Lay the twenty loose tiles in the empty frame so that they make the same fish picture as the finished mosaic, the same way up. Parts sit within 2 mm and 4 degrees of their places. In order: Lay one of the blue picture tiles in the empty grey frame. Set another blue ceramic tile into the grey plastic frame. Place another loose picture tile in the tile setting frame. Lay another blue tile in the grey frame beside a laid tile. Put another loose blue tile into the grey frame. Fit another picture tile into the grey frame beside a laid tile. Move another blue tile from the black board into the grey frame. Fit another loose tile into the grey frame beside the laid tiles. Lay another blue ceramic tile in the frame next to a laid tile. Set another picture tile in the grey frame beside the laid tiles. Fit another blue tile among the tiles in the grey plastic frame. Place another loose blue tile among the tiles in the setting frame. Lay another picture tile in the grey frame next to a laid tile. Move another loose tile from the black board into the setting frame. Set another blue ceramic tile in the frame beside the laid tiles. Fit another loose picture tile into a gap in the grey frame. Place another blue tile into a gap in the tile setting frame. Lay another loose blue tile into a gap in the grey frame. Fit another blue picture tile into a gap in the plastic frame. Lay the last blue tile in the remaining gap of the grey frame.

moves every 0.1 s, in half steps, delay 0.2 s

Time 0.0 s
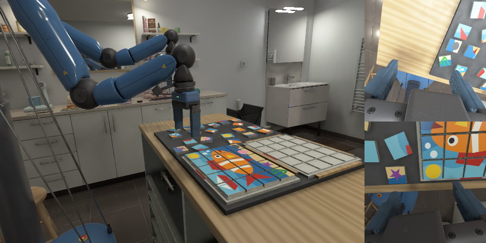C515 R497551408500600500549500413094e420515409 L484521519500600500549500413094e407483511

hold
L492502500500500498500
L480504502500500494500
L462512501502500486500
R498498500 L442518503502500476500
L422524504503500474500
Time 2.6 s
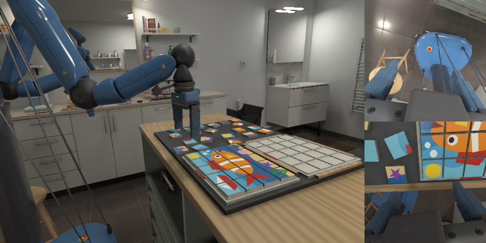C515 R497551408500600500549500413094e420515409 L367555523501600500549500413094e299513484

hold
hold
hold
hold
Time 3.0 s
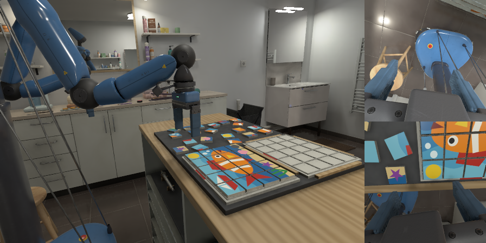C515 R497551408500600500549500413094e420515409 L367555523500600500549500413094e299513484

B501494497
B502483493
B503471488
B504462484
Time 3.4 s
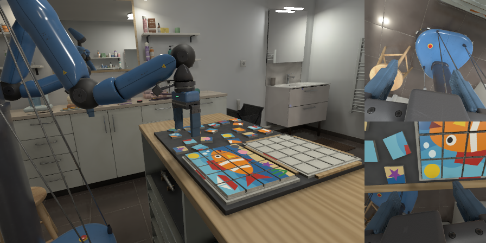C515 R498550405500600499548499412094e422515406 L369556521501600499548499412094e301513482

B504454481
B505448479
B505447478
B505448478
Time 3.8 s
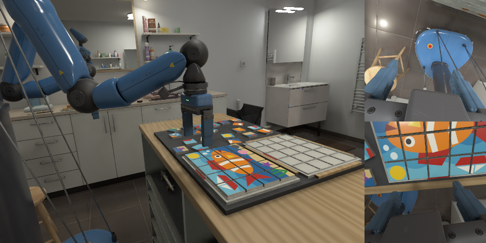C515 R507551379500600500543500410094e430515385 L385555502500600500543500410094e314513468

B504452479
B504458482
B503467485
B503476489
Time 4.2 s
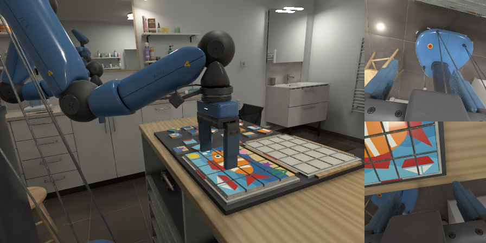C515 R514551350500600500537500407094e438515362 L400555481500600500537500407094e328513452

B502487494
hold
hold
hold
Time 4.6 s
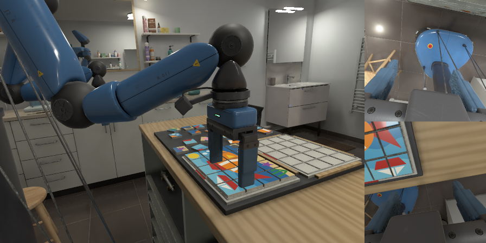C515 R517552341500600500535501406094e441515354 L405555474500600500535500406094e332513446

hold
hold
hold
hold
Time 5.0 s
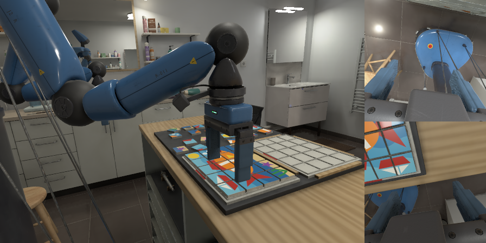C515 R516551342500600500535500406094e441515355 L405555475500600500535499406094e332513447

hold
hold
hold
B500500502
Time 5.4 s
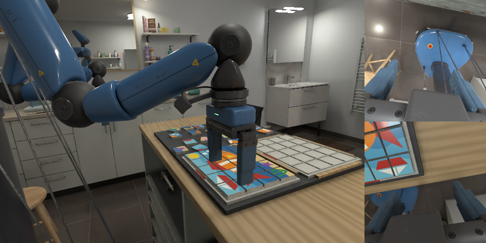C515 R516551342500600500535500406094e441515354 L405555475500600500535500406094e332513446

B501499509
B503498519
B505497529
B506497538
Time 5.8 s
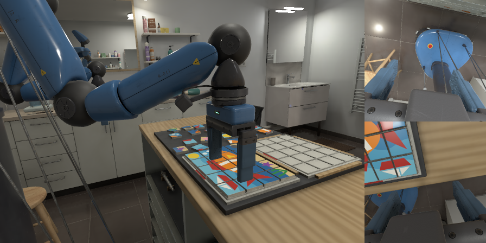C515 R518551346500600500538500407094e443515356 L403555476500600500538500407094e331513445

B507496547
B509496555
B510495561
B511495567
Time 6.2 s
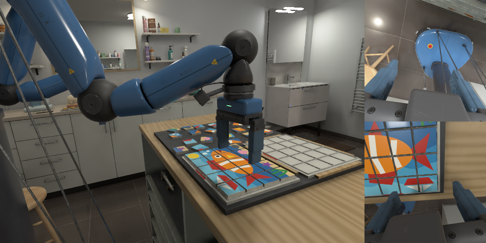C515 R529551367500600500550500414094e452515367 L397555480500600500550500414094e329513439

B511494572
B512494575
B512494578
B512494580
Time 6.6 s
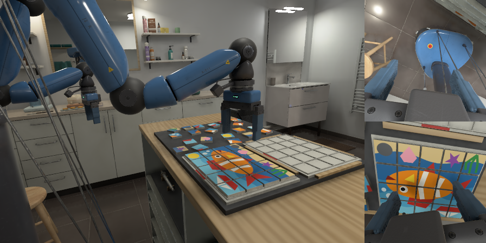C515 R538551402500600500568500427094e464515385 L385555483500600500568500427094e328513429

B512494579
B512494577
B512494574
B511495570
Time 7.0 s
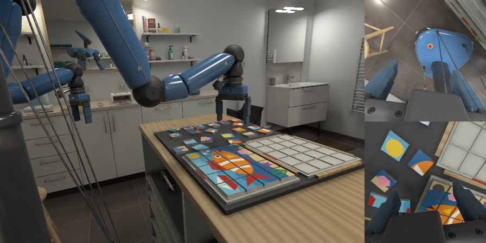C515 R540551443500600500584500445094e471515408 L371555485500600500584500445094e329513418

B510495566
B509495559
B508495552
B507497544
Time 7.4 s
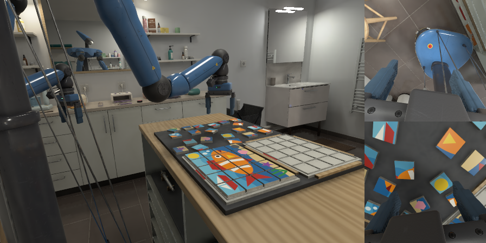C515 R533551476500600500593500463094e473515429 L360555483500600500593500463094e332513410

B506497535
B504498525
B502499516
hold
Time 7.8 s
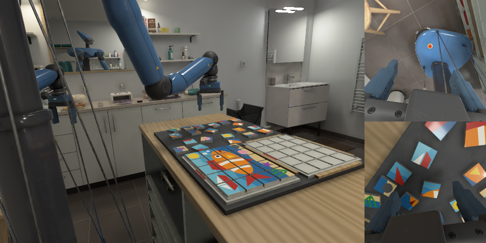C515 R527551494500600500597500474094e473515440 L354555481500600500597500474094e334513405

hold
hold
hold
hold
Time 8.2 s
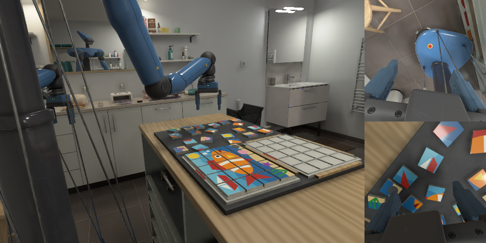C515 R526551495500600500597500475094e472515441 L353555481500600500597500475094e334513405

hold
R508498506500510500462
R518496514500520500500
R531494525500536500500
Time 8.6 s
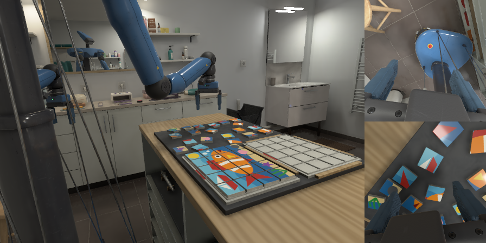C515 R527551496500600500596500472094e473515442 L353555481500600500597500475094e334513405

R544492536500552500500
R560490548500568500500
R570488555500578500500
R564488550500572500500
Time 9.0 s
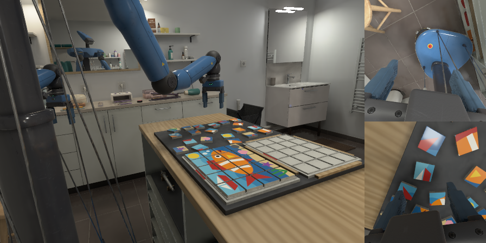C515 R536550504500600500579500438060e481509449 L353555481500600500597500475094e334513405

R548490538501558499500
R531492525501540499500
R518494514501524499500
R508496506
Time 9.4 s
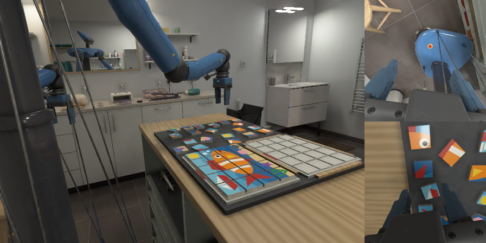C515 R547548513499600500544500410056e491500458 L353555481500600500597500475094e335513405

R501498501500502500500
R500500500
hold
L500500500
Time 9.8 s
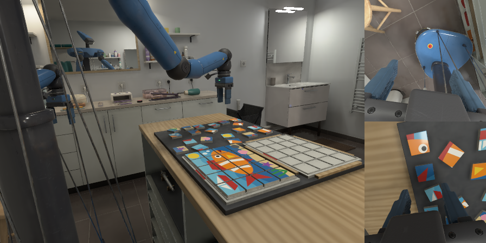C515 R548547514499600500540500408056e492499459 L353555481500600500597500475094e334513405

R500508500e499510499 L500508500e500510500
R499524499e499526499 L500524500e500524500
R499540499e499538499 L500538500e500536500
R500548500e499542499 L500548500e500540497
R501550501e500542500 L500550500e500540497
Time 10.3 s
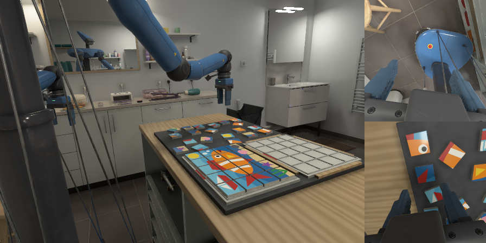C515 R548551513500600500540500408056e491504458 L353559481500600500597500475094e334518405

R500544500e500542500 L500544500e499540499
R500540500e500542500 L499540499e500540500
R500538500e500542500 L499538499e500540500
R500534500e500540500 L500534500e501542501
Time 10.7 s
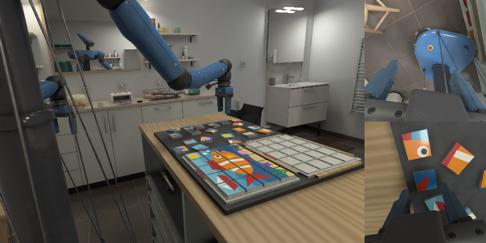C515 R548562514500600500540500408056e491513458 L353570481500600500597500475094e334527404

R500522500e500538500 L500524500e500540503
hold
R500500500
hold
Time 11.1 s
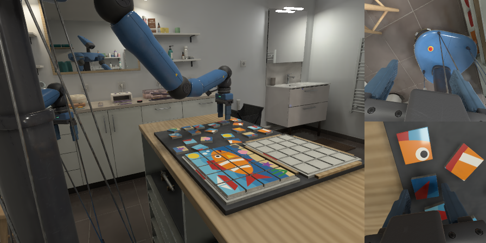C515 R548568514500600500540500408056e492521459 L353576481500600500597500475094e335534405

R499502499
hold
R500504500
R499514499
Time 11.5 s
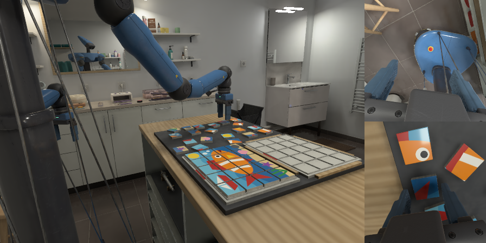C515 R548568514500600500540500408056e492520459 L353576481500600500597500475094e335534405

R497522497
R497522497
R499516499
R499510499
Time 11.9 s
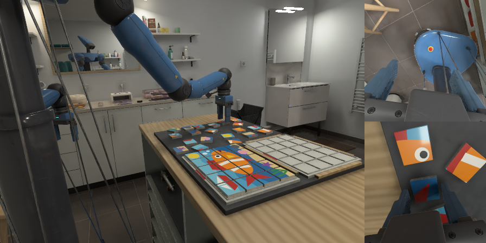C515 R548572513499600500540500408056e491521458 L353576481500600500597500475094e335534405

R500506500501500499480
R500504500
R500500500500500500500
hold
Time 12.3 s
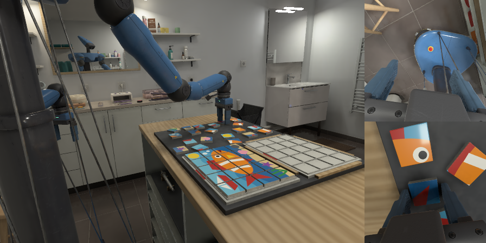C515 R548574513500600500540500408056e490522457 L353576481500600500597500475094e335534405

R500500500
hold
hold
hold
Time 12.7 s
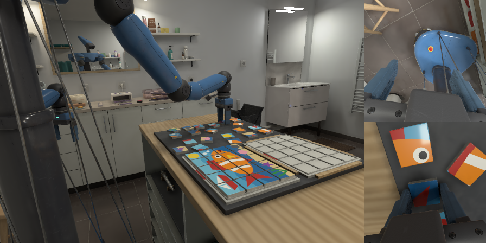C515 R548574513500600500540500408047e491521458 L353576481500600500597500475094e335534405

R500496500
R500486500
R502478496
R505474485
R511474471
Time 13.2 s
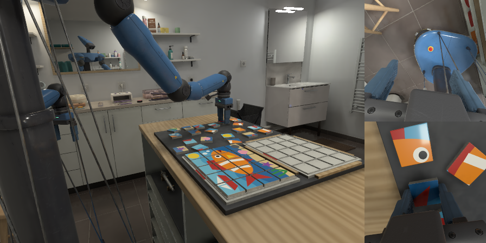C515 R548572513500600500540500408047e491521458 L353576481500600500597500475094e335534405

R522476450
R532482428499502499500
R541486406
R547488389497500497500
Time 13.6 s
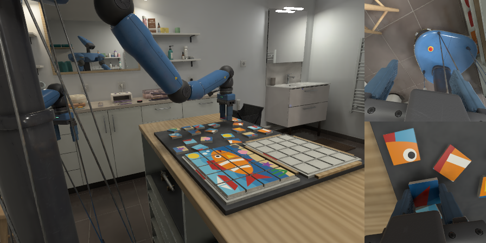C515 R552567505500600500540500408047e492523452 L353576481500600500597500475094e335534405

R549492382
R551496381497502497500
R551500381
R549500382497500497500
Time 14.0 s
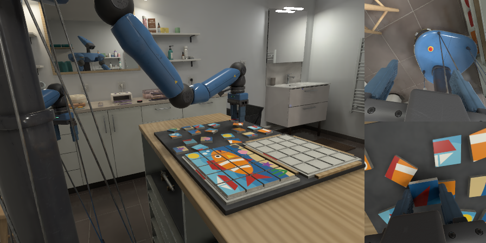C515 R562565480502600499539499408047e494527441 L353576481500600500597500475094e335534405

R551500381
R552500382499502496500
R552500382
R549498382
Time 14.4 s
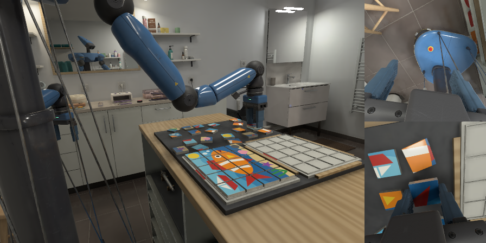C515 R574565454504600499539497408047e499527431 L353576481500600500597500475094e335534405

R551498383497500497500
R550500383
R552498382497502497500
R551498383499502496500
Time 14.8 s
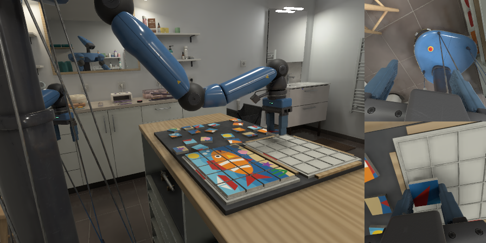C515 R585565428505600498538496408047e506523421 L353576481500600500597500475094e335534405

R549498385
R546500393497500497500
R538504411497502497500
R528508433
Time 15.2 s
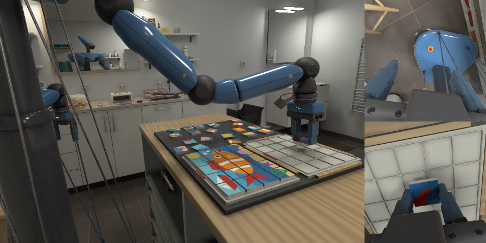C515 R597565402507600497537495407047e514514410 L353576481500600500597500475094e335534405

R519508458
R511506476
R505502490
hold
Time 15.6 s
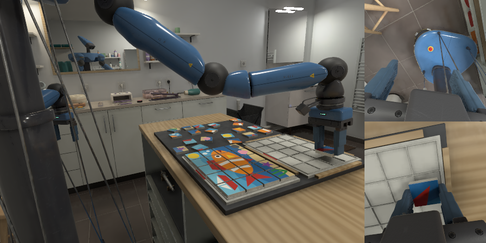C515 R602567389508600497537494407047e519508404 L353576481500600500597500475094e335534405

hold
R501510501
R504518502499500499500
R506516500
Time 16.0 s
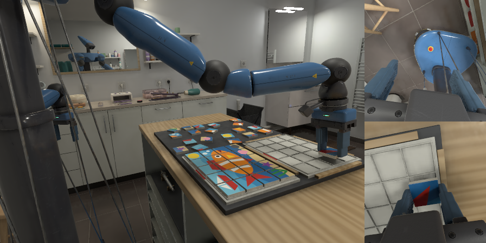C515 R603567388508600496537494407047e520507404 L353576481500600500597500475094e335534405

R500512500
R496506501
R494504503501502501500
R499504501505500509500
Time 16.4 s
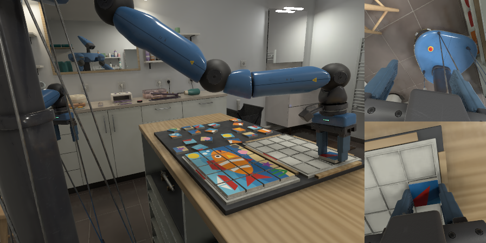C515 R603571388509600496537493407047e519508404 L353576481500600500597500475094e335534405

R500508500508500517510
R500506500506500513509
hold
hold
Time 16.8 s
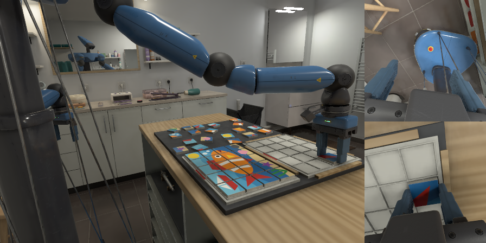C515 R603572389501600499536499407048e526498403 L353576481500600500597500475094e335534405

hold
R497490500
R499480501
R497476511500492500500
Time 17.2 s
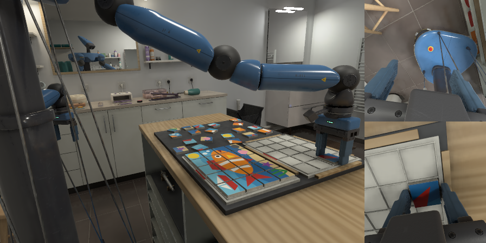C515 R603572389500600500537500407056e525498403 L353576481500600500597500475094e335534405

R495476524500482500500
R487480548499468501500
R481482571499454501500
R473488595500436500500
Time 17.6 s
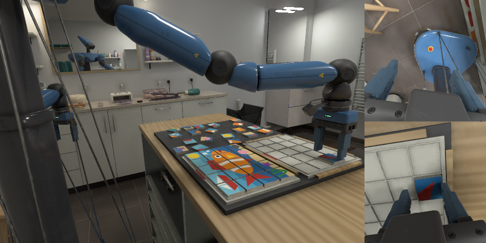C515 R602567392500600500546500411056e522504406 L353576481500600500597500475094e335534405

R469492615501422501500
R466496623501414501500
R466500626500412500500
R465502627500414500500
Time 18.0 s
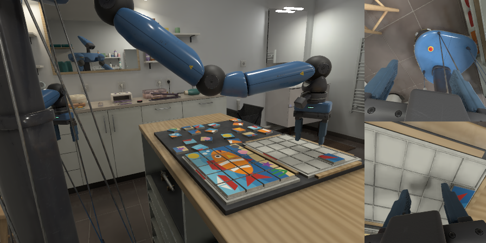C515 R596564415500600500584500445056e515514417 L353576481500600500597500475094e335534405

R465500627500414500500
R466498626501412501500
R466498626501412501500
R465500624500414500500
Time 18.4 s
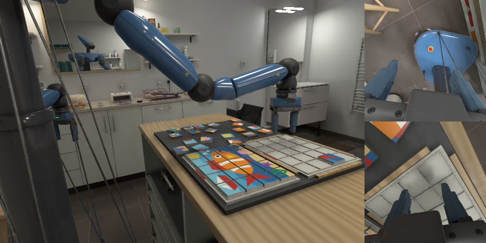C515 R588564443500600500600500510056e509518430 L353576481500600500597500475094e335534405

R465502624500414500500
R466500626500414500500
R466498626501412501500
R466498626501412501500
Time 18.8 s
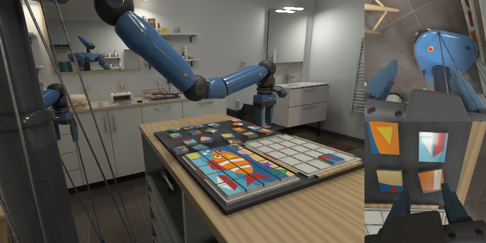C515 R580565470500600499572500569056e506517442 L353576481500600500597500475094e335534405

R466500626501414499500
R466504623501416499500
R468508619500418500500
R473508601501430501500
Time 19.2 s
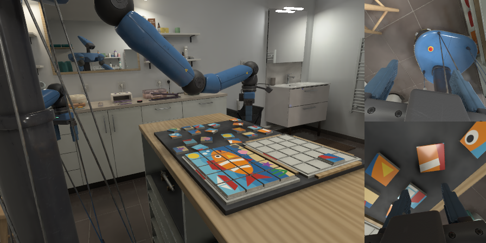C515 R572565498500600499514500599056e505511456 L353576481500600500597500475094e335534405

R478510580503444500500
R488510552501464499500
R493508531500478500500
R497502514
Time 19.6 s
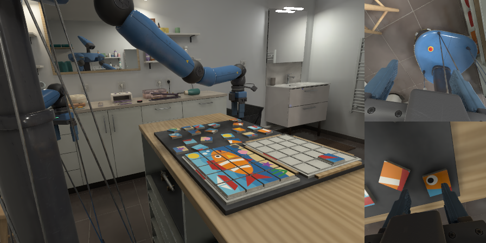C515 R566567519500600500465500594056e506501467 L353576481500600500597500475094e335534405

R498500504501498499500
hold
hold
hold
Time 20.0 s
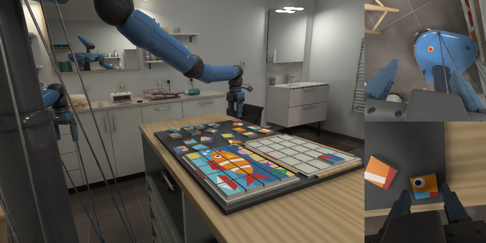C515 R565568522500600500459500591056e506500469 L353576481500600500597500475094e335534405

hold
R501512499
R501522499500500503500
R501522499
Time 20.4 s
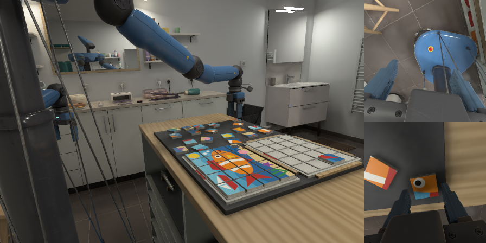C515 R565569522500600500459500591056e506499469 L353576481500600500597500475094e335534405

R500516500
R500512500
R500506500501500499480
hold
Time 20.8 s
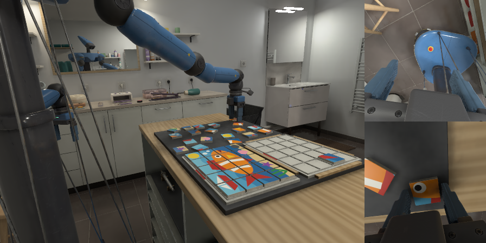C515 R565573522499600500459500591056e508496470 L353576481500600500597500475094e335534405

hold
hold
R500500500
hold
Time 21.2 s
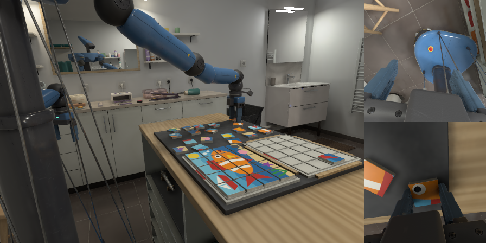C515 R565574521500600500459499591047e507497469 L353576481500600500597500475094e335534405

R500498500
R500490500
R501478499500502500500
R501474489499510501500
R500474476499520501500
R502476458499536499500
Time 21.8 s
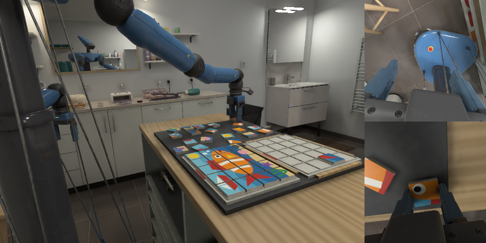C515 R566571521500600500460500592047e507499468 L353576481500600500597500475094e335534405

R506480438499554499500
R509484415500574497500
R512488400500588497500
R510494393500596497500
